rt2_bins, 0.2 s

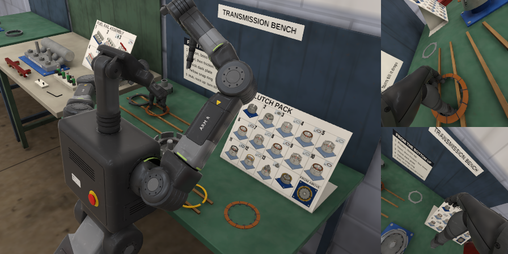R 435 48 1272, -1 0 -100, 100 0 -1, 96, tips 15 -12 123, 21 106 124, 4 106 125, -13 107 122, -28 104 102. L 542 438 866, 0 -1 -100, -31 95 -1, 46, tips 9 1 125, 13 -80 127, 5 -40 64, -10 -38 59, -21 -38 54. Base. Camera -355 -711 1713, 59 60 -55, 72 -69 2

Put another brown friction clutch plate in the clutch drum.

0 128 128 128 128 128 128 0 128 128 128 128 128 128 128 128 128 128 128 128 128 128 128 128 128 128 128 128 128 20 125 127 128 130 130 129 128 128 128 128 128 128 128 128 128 128 128 128
